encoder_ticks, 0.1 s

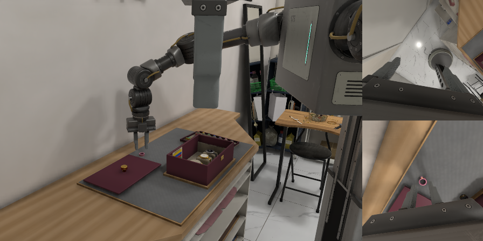R joints 76 25 -108 57 -63 2 15, 606 -304 51, 0 0 -100, -94 -33 -1, 30. L joints -9 136 8 108 -68 41 123, 396 512 492, 0 0 -100, 0 -100 0, 110. Torso joints 871. Base. Camera 408 815 552, 3 -95 -32, -100 -4 2
2914,2330,815,2695,1336,2071,2223,30,1945,3596,2136,3275,1271,2516,3449,110,871,0,0,2048

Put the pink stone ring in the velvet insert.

2908,2327,815,2686,1341,2072,2223,37,1945,3596,2136,3275,1271,2516,3450,110,871,0,0,2048
